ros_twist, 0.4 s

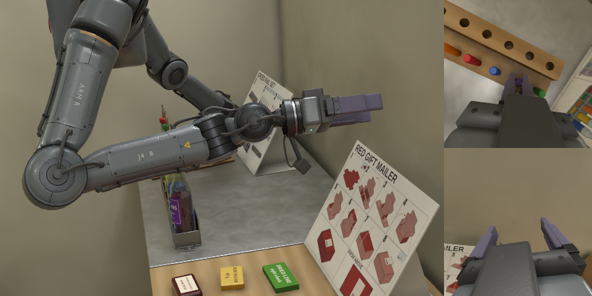R 460 -365 464, 99 -13 3, -13 -87 47, 94. L 299 723 40, -27 46 -85, 87 50 0, 15. Base. Camera 43 -1421 788, 13 94 -32, 98 -17 -9

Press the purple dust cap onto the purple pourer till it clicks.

right_twist: {linear: {x: 0.000, y: 0.000, z: 0.000}, angular: {x: 0.00, y: 0.00, z: 0.00}}
right_gripper: {position: 0.094}
left_twist: {linear: {x: 0.059, y: -0.040, z: 0.146}, angular: {x: 0.00, y: 0.00, z: -0.22}}
left_gripper: {position: 0.000}
cmd_vel: {linear: {x: 0.000, y: 0.000}, angular: {z: 0.000}}
